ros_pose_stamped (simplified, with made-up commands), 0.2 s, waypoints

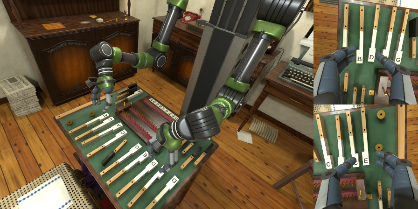R 612 -172 866, 34 0 -94, -1 -100 -1, 44, tips 0 -31 146, 12 30 147, -12 30 147. L 614 199 865, 34 0 -94, 2 -100 0, 44, tips 0 31 145, 12 -30 147, -12 -30 147. Base. Camera 869 364 1397, -58 -47 -66, -70 71 11
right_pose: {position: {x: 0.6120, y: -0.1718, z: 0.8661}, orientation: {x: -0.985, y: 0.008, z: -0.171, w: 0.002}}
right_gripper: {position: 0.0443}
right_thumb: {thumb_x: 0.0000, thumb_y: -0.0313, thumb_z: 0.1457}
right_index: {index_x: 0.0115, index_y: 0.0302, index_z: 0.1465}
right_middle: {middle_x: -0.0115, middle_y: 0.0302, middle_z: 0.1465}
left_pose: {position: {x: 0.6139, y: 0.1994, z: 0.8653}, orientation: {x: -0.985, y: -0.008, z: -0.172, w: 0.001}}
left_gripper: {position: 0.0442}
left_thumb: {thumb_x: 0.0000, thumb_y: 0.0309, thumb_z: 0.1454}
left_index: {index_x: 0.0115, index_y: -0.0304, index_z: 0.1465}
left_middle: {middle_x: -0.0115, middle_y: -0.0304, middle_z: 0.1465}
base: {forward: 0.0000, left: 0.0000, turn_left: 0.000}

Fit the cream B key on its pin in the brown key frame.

right_pose: {position: {x: 0.6379, y: -0.1259, z: 0.8659}, orientation: {x: -0.996, y: 0.021, z: -0.084, w: 0.001}}
right_gripper: {position: 0.0262}
right_thumb: {thumb_x: 0.0000, thumb_y: -0.0228, thumb_z: 0.1457}
right_index: {index_x: 0.0115, index_y: 0.0231, index_z: 0.1465}
right_middle: {middle_x: -0.0115, middle_y: 0.0231, middle_z: 0.1465}
left_pose: {position: {x: 0.6397, y: 0.2089, z: 0.8647}, orientation: {x: -0.996, y: -0.022, z: -0.084, w: -0.003}}
left_gripper: {position: 0.0263}
left_thumb: {thumb_x: 0.0000, thumb_y: 0.0233, thumb_z: 0.1454}
left_index: {index_x: 0.0115, index_y: -0.0233, index_z: 0.1465}
left_middle: {middle_x: -0.0115, middle_y: -0.0233, middle_z: 0.1465}
